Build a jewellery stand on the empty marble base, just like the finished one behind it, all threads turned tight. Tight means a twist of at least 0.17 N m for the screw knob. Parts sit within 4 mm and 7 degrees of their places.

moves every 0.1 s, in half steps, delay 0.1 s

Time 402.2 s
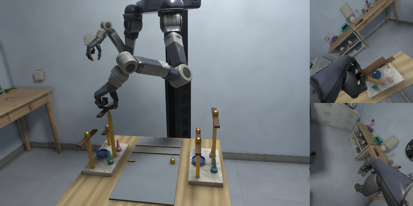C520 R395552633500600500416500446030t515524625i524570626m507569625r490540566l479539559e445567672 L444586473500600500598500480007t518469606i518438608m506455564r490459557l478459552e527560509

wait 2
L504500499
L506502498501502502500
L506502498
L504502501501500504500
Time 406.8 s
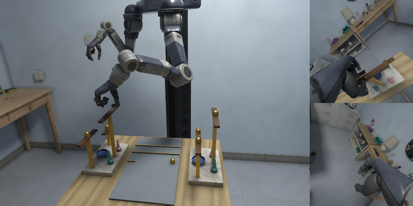C520 R395552633500600500416500446030t515524625i524570626m507569625r490540566l479539559e445567672 L445584473498600501598502479022t517479609i516426612m507456578r490460566l479461559e527560508

Lt498530511i506473509m498449542
Lt498523503i506482501m500450524
Lt497511499m503465506
Lt499505499i502498499m502483500
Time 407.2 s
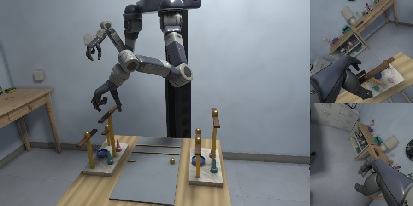C520 R395552633500600500416500446030t515524625i524570626m507569625r490540566l479539559e445567672 L445584473498600501598502479089t516508624i522396625m504410625r490460566l479461559e527560508

Lt499502500
hold
hold
L504488501500498500500t500496502i500502500m500505501
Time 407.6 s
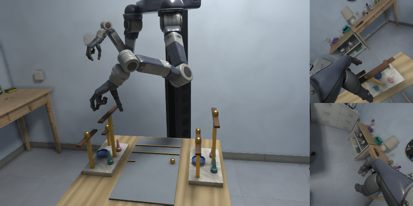C520 R395552633500600500416500446030t515524625i524570626m507569625r490540566l479539559e445567672 L445584473498600501598502479096t515513623i523398626m506394625r490460566l479461559e527560508

L514476498500496500500t500487502i500509500m500513501
L542476493498490501500t500488501m500513500
L572484490500484500500t500488500i501505499m500511500
L592494487500480500500t500490500i501507499m500512500
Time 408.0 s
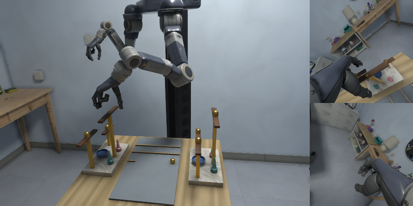C520 R394552633500600500416500446030t515524625i524570626m507569625r490540566l479539559e445567672 L449580472498600500598502483080t515501625i523407626m506405626r490460566l479461559e529560509

L602498484499480498500t500489500i500510500m500512500e542516540
L603498484499480498500t500488500i500510500m500512500
L602500484501478498500t500490500i500511500m500512500
L601500482501478498500t500491500i500511500m500505500
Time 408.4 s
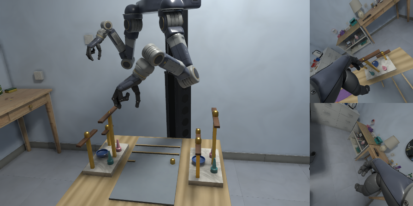C520 R395552633500600500416500446030t515524625i524570626m507569625r490540566l479539559e445567672 L473579468498600500600502501051t515486625i524418626m506421626r490460566l479461559e540565521

L601500482499478498500t500498500i500506500m500504500
L602500484499478498500t500497500i500504500
L602506484501480498500t500498499i500503499m500503499
L595524484499480498500t500493499i500505499m500505499r500500498l500500499e498512530
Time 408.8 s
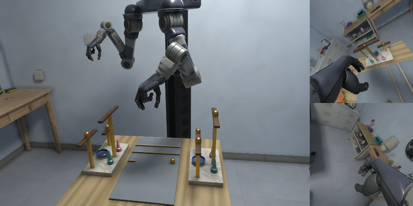C520 R395552633500600500416500446030t515524625i524570626m507569625r490540566l479539559e445567672 L493580464499600500599501516039t515481625i524427626m506427626r490460566l479461559e543567527

L584546487500480500500t500499500i500499500m501500500r501500500l500500501e472520535
L558572492500486500500i500498500m500499500r500500501e456522535
L532592495499490498500r500500501e455520533
L512600499m500499500e461516532
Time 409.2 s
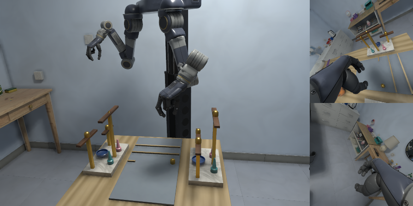C520 R395552633500600500416500446030t515524625i524570626m507569625r490540566l479539559e445567672 L511590461499600500596501529035t515478624i524428625m506429625r490460566l479461560e538571534

L502602501499496498500
L501602502
L502600501500496500500
L502594501
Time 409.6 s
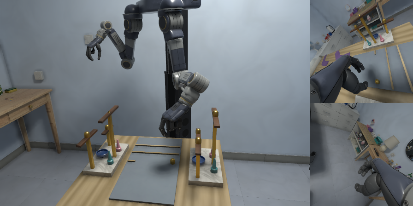C520 R395552633500600500416500446030t515524625i524570626m507569625r490540566l479539559e445567672 L512616461500600500594500533036t515479624i524428625m506428625r490460566l479461560e531574541

L501584502498498499500
L501560502498498499500
L501534502
L501514502
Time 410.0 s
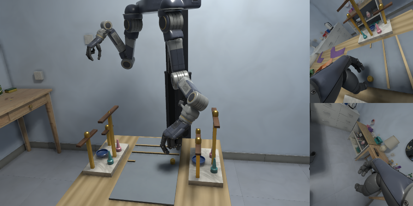C520 R395552633500600500416500446030t515524625i524570626m507569625r490540566l479539559e445567672 L513631461500600500594500535036t515479624i524428625m506428625r490460566l479461560e530574542

hold
hold
hold
hold
L502514501
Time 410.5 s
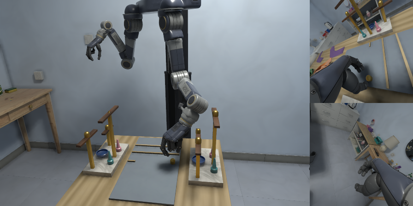C520 R395552633500600500416500446030t515524625i524570626m507569625r490540566l479539559e445567672 L512633461500600500594500535036t515479624i524428625m506428625r490460566l479461560e530574542

L502528501
L501540502
L502546501
L502536499
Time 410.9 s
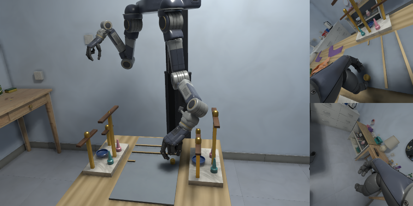C520 R395552633500600500416500446030t515524625i524570626m507569625r490540566l479539559e445567672 L512639461500600500594500535036t515479624i524428625m506428625r490460566l479461560e530574541

L502520499
L501508502500500500500
L501500502
hold
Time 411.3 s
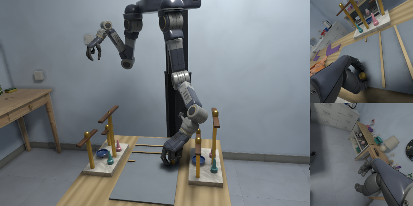C520 R395552633500600500416500446030t515524625i524570626m507569625r490540566l479539559e445567672 L513645461500600500594500535036t515479624i524428625m506428625r490460566l479461560e531574540

hold
Lt500495500i500503500m500504500
Li500504500
Lt500495500i500504500m500505500
Lt500495500i500504500m500504500
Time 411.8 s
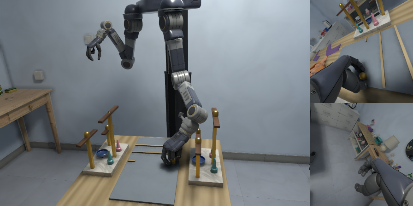C520 R395552633500600500416500446030t515524625i524570626m507569625r490540566l479539559e445567672 L512645461500600500594500535029t515475624i524431625m506431625r490460566l479461560e531574540

Lt500496500i500504500m500504500
Lt500496500i500504500m500505500
Lt500496500i500504500m500505500
Lt500496500i500504500m500505500
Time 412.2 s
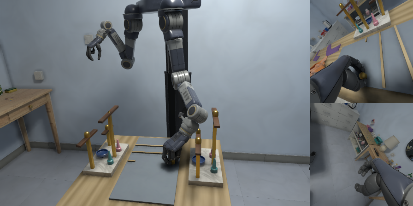C520 R395552633500600500416500446030t515524625i524570626m507569625r490540566l479539559e445567672 L512645461500600500594500535019t515470625i524436625m506436625r490460566l479461560e531574540

Lt500501500i500504500m500499500
Lt500497499i499500500m500501499
Lt500491497i499501499m500504498r500500499l500500499
Lt501486496i499503499m500506498r500500497l501500497
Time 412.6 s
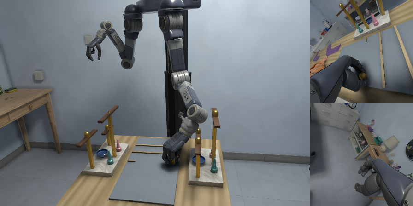C520 R395552633500600500416500446030t515524625i524570626m507569625r490540566l479539559e445567672 L512645461500600500594500535018t515470625i523438625m506437625r490460566l479461560e531574540

L502498501t501490498
L502488501t501490498i500505499r500500497l501500497
L501472502m499507498r500500497
L499448502500496500500t501490497m499506498r500500497l500500498
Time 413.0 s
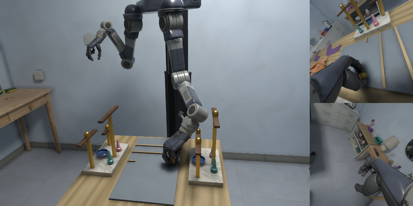C520 R395552633500600500416500446030t515524625i524570626m507569625r490540566l479539559e445567672 L513643461500600500594500535016t515468625i524438625m507437625r490460563l479460556e531574540

L490428503500492500500r500500497l500500498
L467422507500484500500
L441428512500476500500t501489496i499505498m500506497r500499497l500499498
L428432516500472500500t501487496i499506498m500507497l500499498
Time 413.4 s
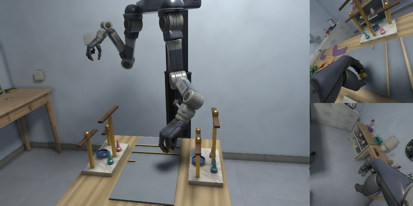C520 R395552633500600500416500446030t515524625i524570626m507569625r490540566l479539559e445567672 L505626462500600500589500546015t515468624i524438625m506438625r490460559l479460554e526575547

L426434516500470500500t501489497l500499498
L426436516501470502500t501487497r499499498l500499498
L425438514501470502500t501486496m500507497
L427438514500470500500r500499499l500499499
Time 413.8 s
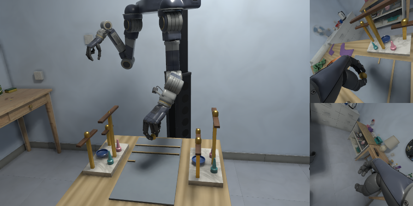C520 R395552633500600500416500446030t515524625i524570626m507569625r490540566l479539559e445567672 L490613465500600500578500563015t515468624i524438625m506438625r490459557l478459551e523575553

L425438514500470500500r500498499
L425436514501470502500
L425436514501470502500
L425438514501468502500e513496442
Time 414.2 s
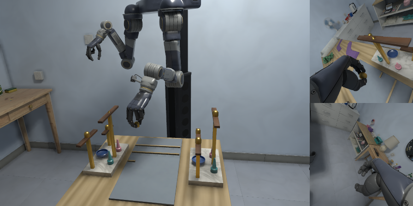C520 R395552633500600500416500446030t515524625i524570626m507569625r490540566l479539559e445567672 L473599469501600500562500579015t515468624i524438625m507438625r490457556l478458551e523575553

L425438514501468502500
L429438513500470500500
L426438516501470502500
L430448515501472502500
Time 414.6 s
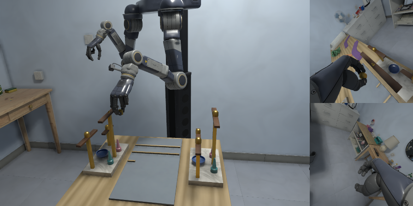C520 R395552633500600500416500446030t515524625i524570626m507569625r490540566l479539559e445567672 L454584472500600499539500592015t515468624i524438625m507438625r490457556l478458551e522572532

L439464513500476500500
L463490508502484501500
L488512503
L501514502500498500500
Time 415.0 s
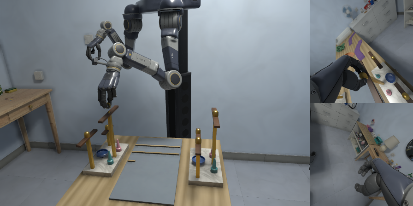C520 R394552633500600500416500446030t515524625i524570626m507569625r490540566l479539559e445567672 L445580474500600500527500596015t515468624i524438625m507438625r490457556l478458551e516569523

hold
hold
hold
hold
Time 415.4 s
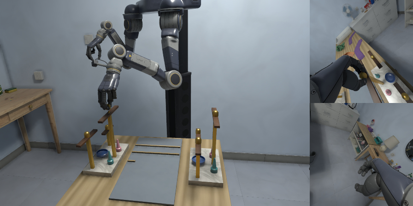C520 R395552633500600500416500446030t515524625i524570626m507569625r490540566l479539559e445567672 L445581474501600500527500596015t515468624i524438625m507438625r490457556l478458551e516569523

hold
hold
L504500499
L504500499
hold
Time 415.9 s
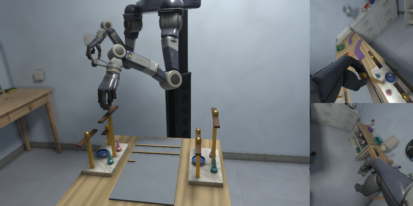C520 R395552633500600500416500446030t515524625i524570626m507569625r490540566l479539559e445567672 L445582474501600500527500596015t515468624i524438625m507438625r490457556l478458551e516569524

hold
L504502501
L506504498501500502500
L504508499
L502510499
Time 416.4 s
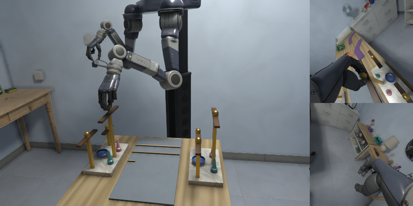C520 R395552633500600500416500446030t515524625i524570626m507569625r490540566l479539559e445567672 L445582474500600500527500596015t515468624i524438625m507438625r490457556l478458551e517569524

L502510501
L502506501
L502502501
hold
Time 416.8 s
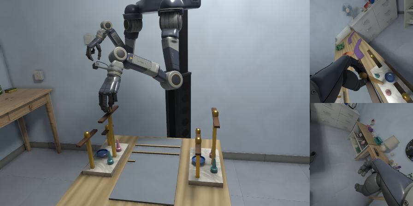C520 R395552633500600500416500446030t515524625i524570626m507569625r490540566l479539559e445567672 L446584474500600500527500596015t515468624i524438625m507438625r490457556l478458551e517570526

hold
Lt502486496i498507498
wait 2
L502500499500540500500t502488497i499505499m499506498
L502500499502582499500t501490497m500505498
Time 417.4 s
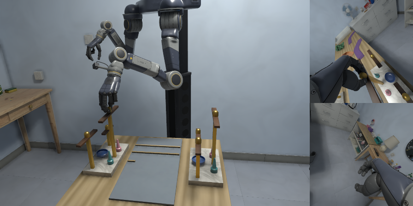C520 R395552633500600500416500446030t515524625i524570626m507569625r490540566l479539559e445567672 L446584474500600500527500596015t515468624i523438625m507438625r490457556l478458551e517570526

L504500501500594500500m500505498e534500497
L504500501501594502500t500488497i499506498m500506498
L502500499501596502500t500486496i499507498
L500500500500596500500m500507498
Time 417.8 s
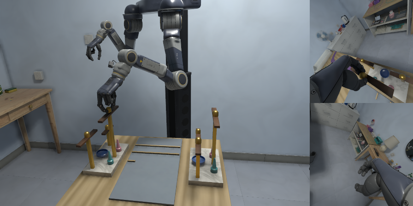C520 R395552633500600500416500446030t515524625i524570626m507569625r490540566l479539559e445567672 L446584474500600501586499551015t516469625i523438625m506438625r490457556l478458551e525569523

L502500499500596500500
L504500501501596502500
L502500501501596502500t499485495
L502500501500596500500
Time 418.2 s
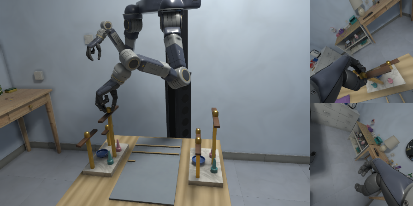C520 R395552633500600500416500446030t515524625i524570626m507569625r490540566l479539559e445567672 L446585474500600500598500481015t516469625i523438625m507439625r490457556l478458551e525560508

L502500501500596500500e468436428
L501500502500596500500
L500500500500594500500
L501500502501594502500
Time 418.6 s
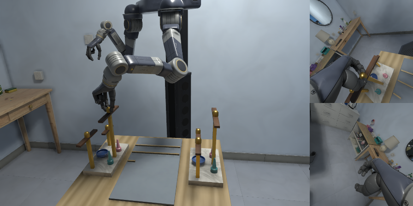C520 R395552633500600500416500446030t515524625i524570626m507569625r490540566l479539559e445567672 L446585474500600500567500425015t516468624i523438625m507438625r490457556l478458551e518550497

L502500501500596500500
L502498501500588500500
L501498502500554500500
hold
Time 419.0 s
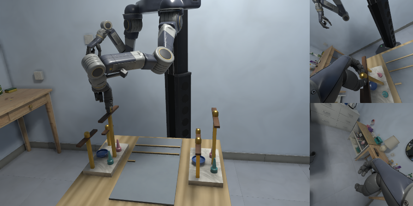C520 R395552633500600500416500446030t515524625i524570626m507569625r490540566l479539559e445567672 L446585474500600501502501400015t516468624i523438625m507438626r490457556l478458551e503537490

hold
hold
hold
hold
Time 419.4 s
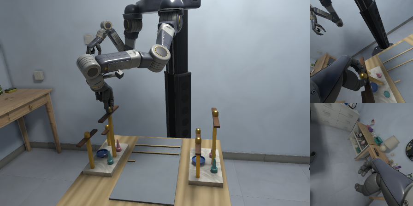C520 R395552633500600500416500446030t515524625i524570626m507569625r490540566l479539559e446567672 L446584474500600501494501400015t516468624i523438625m507438626r490457556l478458551e501536490

L501500502t499486496m499507497
hold
hold
hold
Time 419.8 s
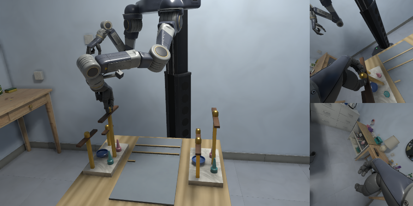C520 R395552633500600500416500446030t515524625i524570626m507569625r490540566l479539559e445567672 L445585474500600500494501400015t515468624i523438625m506438625r490457556l478458551e501536490

L502498501t500490497i500505498m500505498
L502496499498502501500t500497499i500501499m500501499
Lt500501500i500499500m500499500
L500496500500492500500t500502500i499497500m500498500
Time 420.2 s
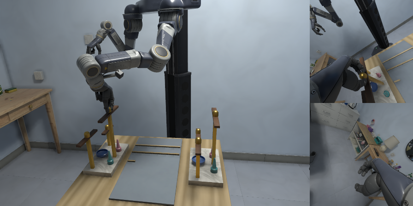C520 R395552633500600500416500446030t515524625i524570626m507569625r490540566l479539559e445567672 L445584473500600500493500400017t515470625i524437625m506437625r490457556l478458551e501536490

L501496502500454500500t500503500i500496500m500497500e534520503
L503498503500416500500t500504500i500496500m500495500
L504500501501398502500t500504500i500497500r500501502l500500503
L504498501501394502500r500502506l500501504
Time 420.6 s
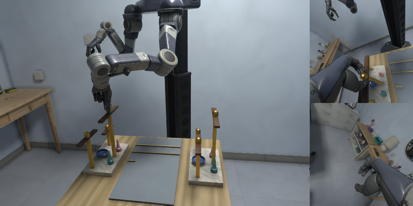C520 R394552633501600500416500446030t515524625i524570626m507569625r490540566l479539559e445567672 L445584473500600500536500407025t515473625i523433625m506433625r490457556l478458551e509541491

L502498501500394500500t500501500i500499500r500502504l501502506e567566554
L501498502500394500500r500503504l501502503
L499500504500394500500r500502503l500501502
L501498504500394500500r500501503l500500502
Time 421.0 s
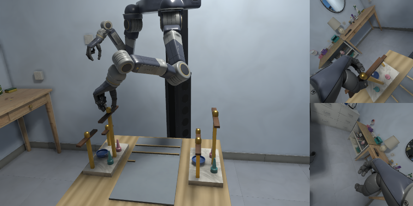C520 R395552633500600500416500446030t515524625i524570626m507569625r490540566l479539559e445567672 L446584473500600500593500463028t515475625i523432625m506432626r490461562l478460557e524556503

L501498502500394500500
L501498502500396500500r500500502
L501498502500396500500r500499502l500500501
L501500502500394500500e480520539
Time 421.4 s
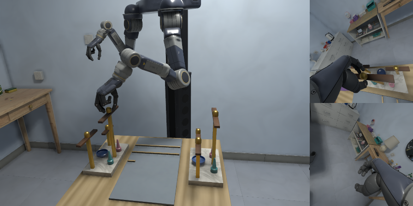C520 R395552633500600500416500446030t515524625i524570626m507569625r490540566l479539559e445567672 L445584473500600500586500551028t515475625i523432625m506432626r490461565l478460559e525569524

L501500502499394498500r500499501
L501500502499394498500l501501501
L501500502499394498500
L501500502499402498500e444480462
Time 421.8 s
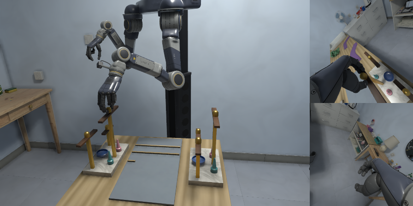C520 R395552633500600500416500446030t515524625i524570626m507569625r490540566l479539559e445567672 L445584474499600500522500598028t515475625i523432625m506432626r490460566l479461560e517570524

L500498500499440498500
L502498499499478498500
hold
L503500503
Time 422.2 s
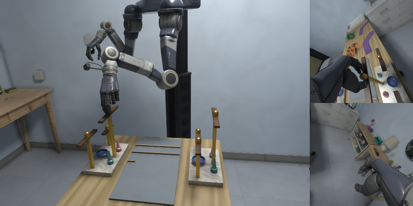C520 R394552633500600500416500446030t515524625i524570626m507569625r490540566l479539559e445567672 L445584473500600500494500600028t515475625i523432625m506432626r490460566l479461560e512568521

hold
hold
hold
hold
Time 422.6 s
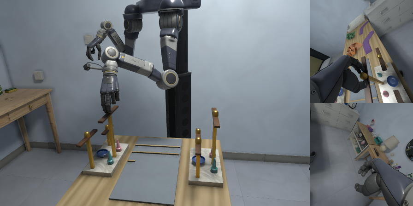C520 R395552633500600500416500446030t515524625i524570626m507569625r490540566l479539559e445567672 L445584474500600500494500600028t515475625i523432625m506432626r490460566l479461560e512568521

Lt500495500i500503501m501505500
L502500499t500494500i500504501
Lt500494500i500505500m500506500
Lt500495500i500507500m500506500
Lt500500499i500507500m500501500
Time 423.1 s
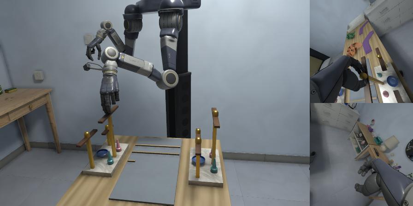C520 R395552633500600500416500446030t515524625i524570626m507569625r490540566l479539559e445567672 L445584473500600500495500600019t515470625i523436626m507436626r490460566l479461560e512568521

L500500500500508500500t500500499i500505499m500500499
L502500501500544500500t501491498i500502498m500504498l500500499
L502500501502582499500t502485497i499503498m500507498r500500497l500500497
L504498501500596500500t501487497m500505498l501500497
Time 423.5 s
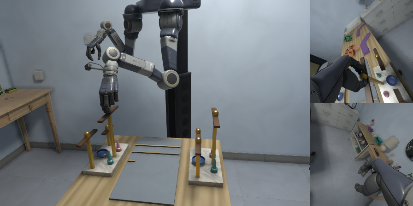C520 R394552633501600500416500446030t515524625i524570626m507569625r490540566l479539559e445567672 L445584473501600500518500598016t515470625i524439625m507438625r490460566l479461559e517570524

L504498501501600502500t500488497i499505499m499507498r500500497e545504512
L502498501501602502500t499487496i499506498m499508497r500500497l501499497
L502498499499600502500t499486496i499507498
L502498499500600500500t499484495m500508496r500500497l500500498
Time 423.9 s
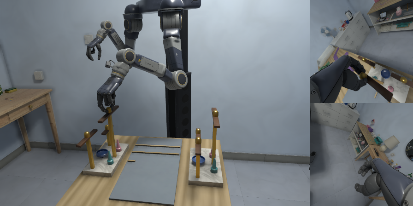C520 R395552633500600500416500446030t515524625i524570626m507569625r490540566l479539559e445567672 L445584474501600500575499566015t516469625i524439626m506438626r490460562l479461556e524570525

L502498499500602500500i499507498r500500497l500500498
L502498499501602502500l500500498
L502498499501600502500r500499498l500499498e494446419
L502498501500600500500
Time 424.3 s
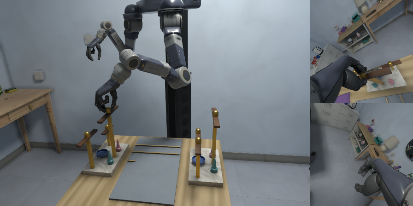C520 R395552633500600500416500446030t515524625i524570626m507569625r490540566l479539559e445567672 L445584473500600500599500485015t516469625i524440625m506438625r490460559l479460553e526560508

L502498501500602500500
L501498502500602500500t499485495m500509497r499499499l500499499
L501498502500600500500
L501498502500600500500
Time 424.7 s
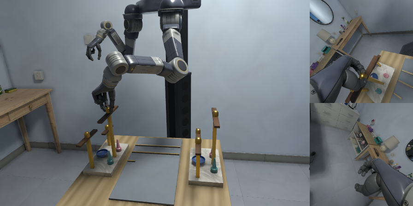C520 R395552633500600500416500446030t515524625i524570626m507569625r490540566l479539559e445567672 L445584473500600500568500426015t516469624i524440625m506438625r490459557l479459552e519550497

L501496502500594500500t498489497i499504499m500507497r500499499
L501496502500558500500
Lr500499499
Lr500499499
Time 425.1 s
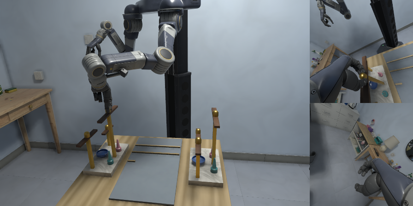C520 R394552633500600500416500446030t515524625i524570626m507569625r490540566l479539559e445567672 L445584473500600500511500401015t516469625i524439626m507438626r490458556l478458551e505538490

hold
L502498501500500500500
hold
Lt498489497
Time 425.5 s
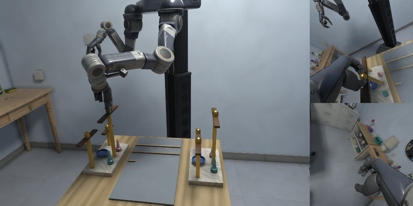C520 R395552633500600500416500446030t515524625i524570626m507569625r490540566l479539559e445567672 L445584473500600500510500401016t515469625i524440626m507438626r490457556l478458551e505538490

Lt499495499i500502500m500503499
Lt500501500i500499500m500499500
Lt500501500i500498500m500498500
Lt500502500i500497500m500497500
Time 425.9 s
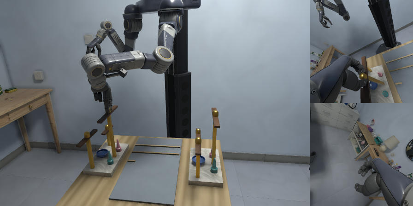C520 R395552633500600500416500446030t515524625i524570626m507569625r490540566l479539559e445567672 L445584473500600500510500401017t515470625i524439626m507437626r490457556l478458551e505538490

L502500501500472500500t500503500i500496500m500497500
L502500501500430500500t500505500i500494500m500496500r500501502l500501501e558540515
L505500503498406501500t500503500r500501504l500501503
L505498503498400501500m500498499r500503505l501503504
